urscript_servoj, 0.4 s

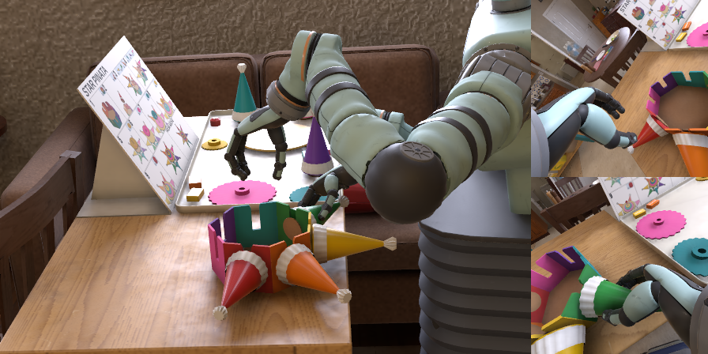R joints 15 8 -46 126 24 -98 143, 370 60 46, 19 83 -53, 78 -45 -44, 40, tips 13 15 104, 18 68 106, 4 66 105. L joints 33 85 -4 141 103 -102 90, 394 279 223, 0 0 -100, -100 5 0, 36, tips 13 -15 105, 18 -64 105, 3 -64 105. Torso joints 235. Base. Camera 39 1453 716, 26 -89 -38, -96 -26 -7
servoj([0.2694, 0.1356, -0.8057, 2.2055, 0.4222, -1.7069, 2.5003]) # right
rq_move(129) # right
set_thumb([0.013, 0.015, 0.104]) # right
set_index([0.018, 0.068, 0.106]) # right
set_middle([0.004, 0.066, 0.105]) # right
servoj([0.5685, 1.4854, -0.0778, 2.4593, 1.7954, -1.7825, 1.5632]) # left
rq_move(140) # left
set_thumb([0.013, -0.015, 0.105]) # left
set_index([0.018, -0.064, 0.105]) # left
set_middle([0.003, -0.064, 0.105]) # left
set_torso([0.235])
set_base([0.000, 0.000, 0.0000])

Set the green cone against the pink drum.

servoj([0.1782, 0.0142, -0.9017, 2.1873, 0.1845, -1.7851, 2.6378]) # right
rq_move(174) # right
set_thumb([0.015, 0.036, 0.099]) # right
set_index([0.017, 0.053, 0.103]) # right
set_middle([0.004, 0.059, 0.104]) # right
servoj([0.5740, 1.4838, -0.0833, 2.4587, 1.7947, -1.7845, 1.5651]) # left
set_thumb([0.013, -0.014, 0.105]) # left
set_middle([0.004, -0.063, 0.105]) # left
set_base([0.000, 0.000, 0.0002])
